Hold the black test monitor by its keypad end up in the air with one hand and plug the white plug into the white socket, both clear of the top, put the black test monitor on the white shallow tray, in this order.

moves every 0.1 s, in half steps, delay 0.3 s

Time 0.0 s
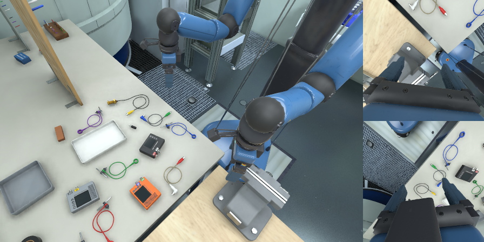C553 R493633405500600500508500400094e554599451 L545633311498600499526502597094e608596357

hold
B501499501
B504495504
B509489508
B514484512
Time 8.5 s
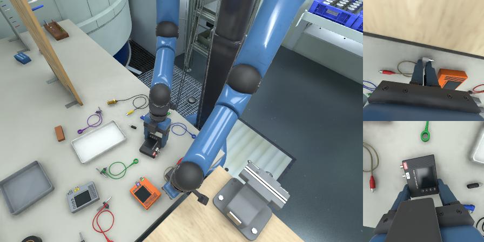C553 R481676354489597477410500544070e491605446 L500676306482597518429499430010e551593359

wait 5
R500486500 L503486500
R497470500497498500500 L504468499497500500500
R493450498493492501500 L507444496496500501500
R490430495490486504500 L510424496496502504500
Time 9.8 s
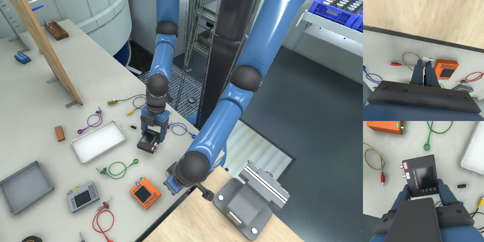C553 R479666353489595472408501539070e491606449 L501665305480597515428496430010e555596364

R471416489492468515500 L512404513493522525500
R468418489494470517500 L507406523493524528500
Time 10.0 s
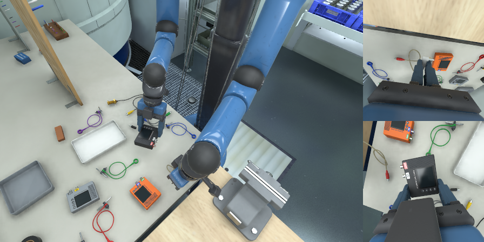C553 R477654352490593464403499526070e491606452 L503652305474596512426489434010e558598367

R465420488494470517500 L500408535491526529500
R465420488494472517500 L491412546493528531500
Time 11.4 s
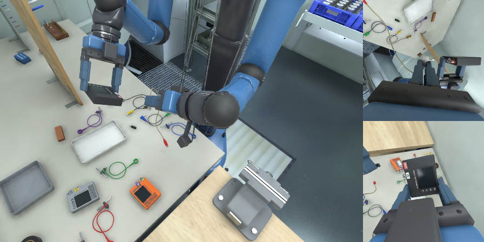C553 R448591341485568428427444461070e481603440 L480601345427544553435432466010e563603377

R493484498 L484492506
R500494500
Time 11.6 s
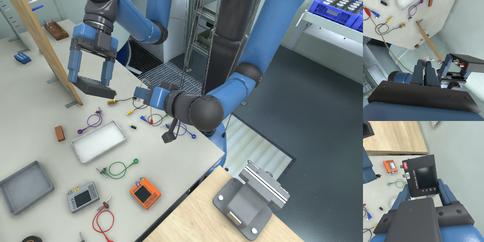C553 R445584340485561422436434461070e479602439 L473598350427533560439430463010e561602377

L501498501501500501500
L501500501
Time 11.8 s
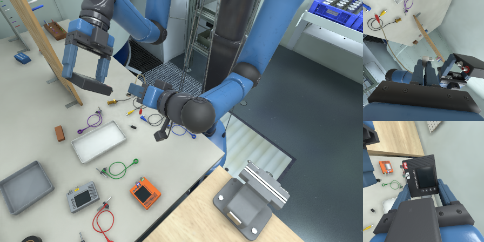C553 R444582339485557419440430461070e479602439 L470597351427529562440430462010e559602376

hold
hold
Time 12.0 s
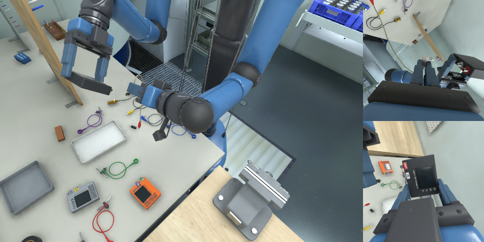C553 R443581339485557419441429461070e478602439 L469596351427528562440430462010e559602376

hold
hold
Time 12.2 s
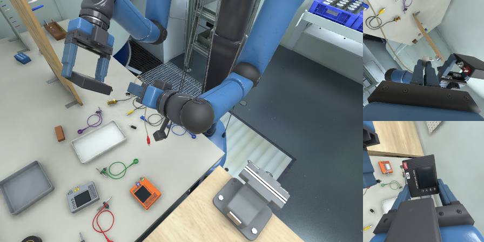C553 R444581339485557419441429461070e479602439 L469597351427527563440429462010e559602376

L500498500
hold
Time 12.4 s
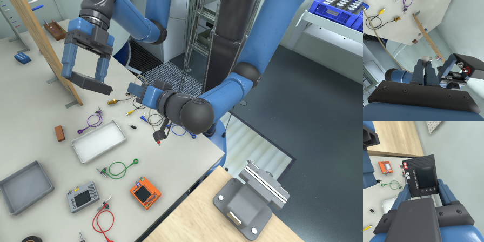C553 R444581339485557419440430461070e479602439 L469597351427527563440429462010e559602376

hold
hold
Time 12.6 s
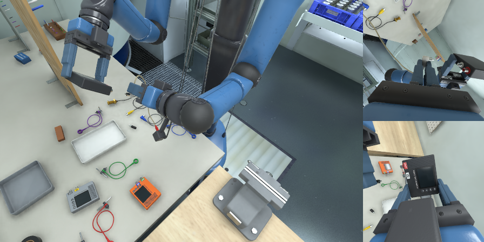C553 R444581339485557419440430461070e479602439 L469597351427527563440429462010e559602376

hold
hold
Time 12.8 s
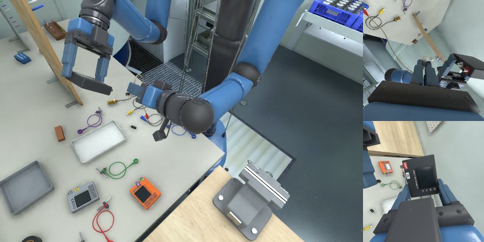C553 R444581339485557419440430461070e479602439 L469596351427527563440429462010e559602376

hold
hold
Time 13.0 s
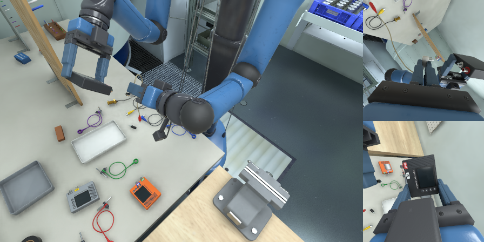C553 R444581339485557419440430461070e479602439 L469596351427527563440429462010e559602376

hold
hold
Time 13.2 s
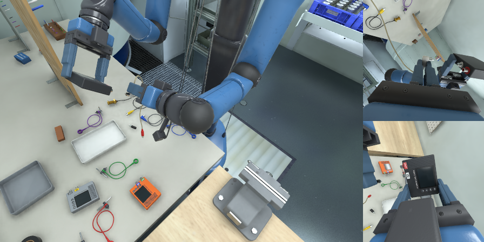C553 R444581339485557419440430461070e479602439 L469596351427527563440429462010e559602376

hold
hold
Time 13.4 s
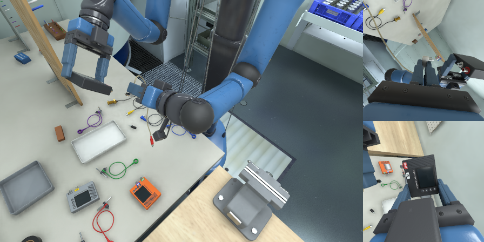C553 R444581339485557419440430461070e479602439 L469596351427527563440429462010e559602376

hold
L496494498
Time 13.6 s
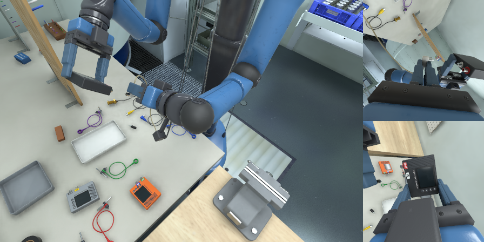C553 R444581339485557419440430461070e479602439 L469596351427527563440429462010e559602376

L490488495
L485480489
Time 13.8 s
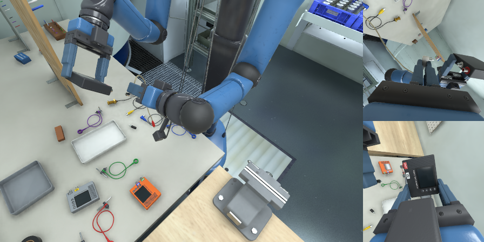C553 R444581339485557419440430461070e479602439 L469596351427527563440429462010e559602376

L478472485499498501500
L475470485
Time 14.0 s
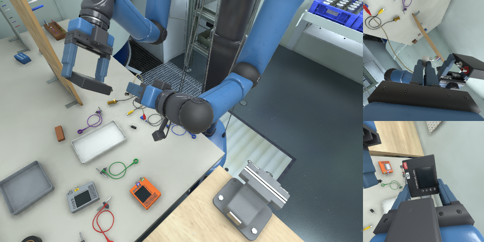C553 R444581339485557419440430461070e479602439 L469596351427527563440429462010e558602375

L478472488
L483478491
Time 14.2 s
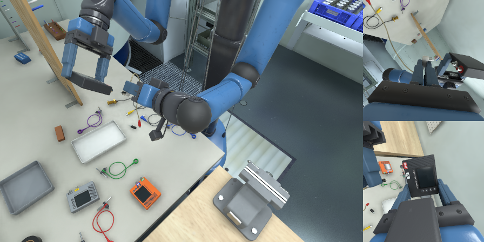C553 R444581339485557419440430461070e479602439 L467594350427527563440429462010e557601374

L489484494
L493490495
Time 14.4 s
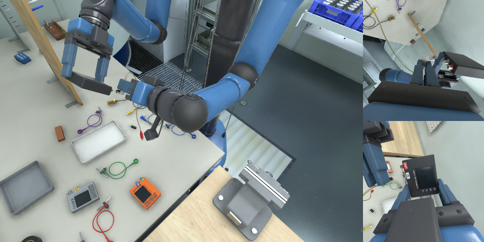C553 R444581339485557419440430461070e479602439 L464591348426527562441429462010e555599371

L497494497
hold
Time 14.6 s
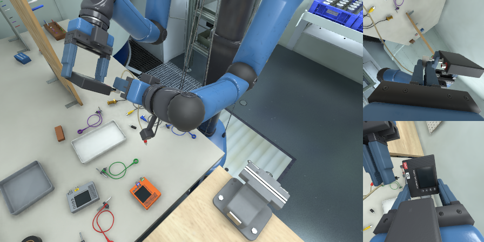C553 R443581339485557419440430461070e479602439 L462588346426528562441429462010e553598370

hold
hold
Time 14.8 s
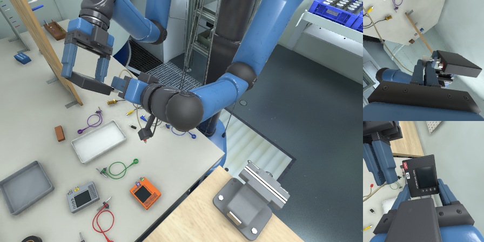C553 R444581339485557419440430461070e479602439 L461587346426527562441429462010e552597369

hold
hold
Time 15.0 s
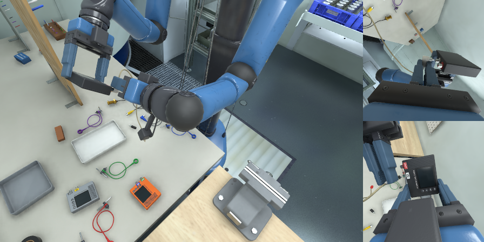C553 R444581339485557419440430461070e479602439 L461587346426527562441429462010e552597368

hold
hold
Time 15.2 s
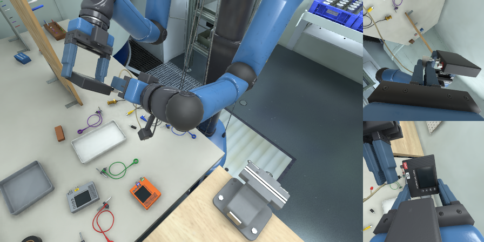C553 R444581339485557419440430461070e479602439 L461587346426527562441429462010e552597369

hold
hold
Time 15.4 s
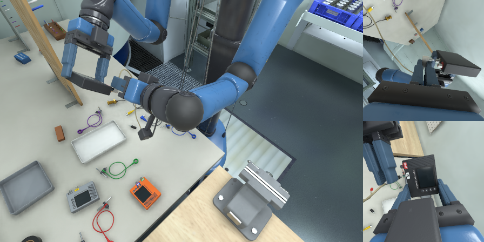C553 R444581339485557419440430461070e479602439 L461587346426527562441429462010e552597369

hold
hold
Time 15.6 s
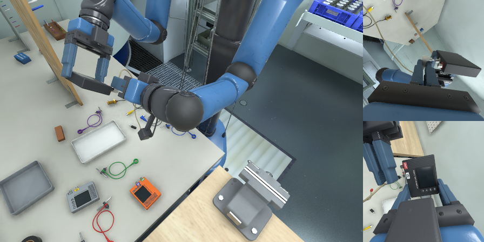C553 R444581339485557419440430461070e479602439 L461587346426527562441429462010e552597369

hold
hold
